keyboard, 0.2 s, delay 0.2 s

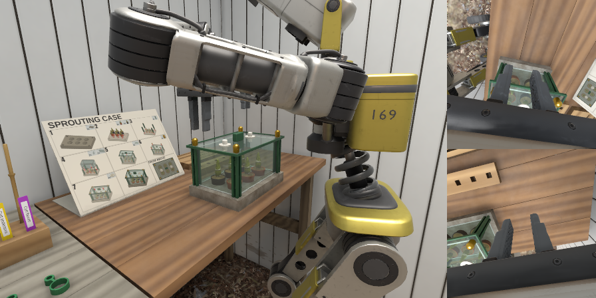R 98 94 1145, 0 100 0, 61 0 79, 27. L -61 98 630, 0 100 1, -79 -1 61, 27. Base. Camera 1156, -1 25 97, 100 2 0

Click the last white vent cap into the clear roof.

L> a17 r3 s42
